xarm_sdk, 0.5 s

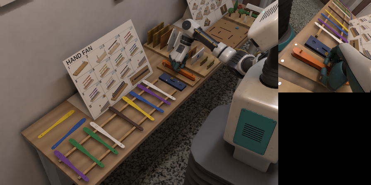R 456 -407 813, -3 0 -100, 15 99 0, 2, tips 18 34 106, 18 57 108, 6 44 70, -10 41 62, -22 39 56. Base. Camera -22 700 1866, 38 -58 -72, -84 -55 0
arm.set_servo_cartesian([456.0, -407.0, 812.8, -180.0, -1.8, 171.6])
arm.set_gripper_position(17)
arm.move_thumb(17.6, 33.7, 106.3)
arm.move_index(18.3, 57.3, 108.2)
arm.move_middle(5.9, 44.0, 70.0)
arm.move_ring(-9.9, 41.0, 62.2)
arm.move_little(-21.6, 39.3, 56.5)
base.move(0.0, 0.0, 0.0)

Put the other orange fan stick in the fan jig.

arm.set_servo_cartesian([455.3, -406.7, 801.4, -179.8, -3.0, 171.6])
arm.set_gripper_position(0)
arm.move_thumb(17.7, 35.2, 105.7)
arm.move_index(18.1, 55.2, 107.2)
arm.move_middle(5.8, 43.6, 70.4)
arm.move_ring(-9.9, 41.2, 62.0)
arm.move_little(-21.2, 39.2, 57.3)
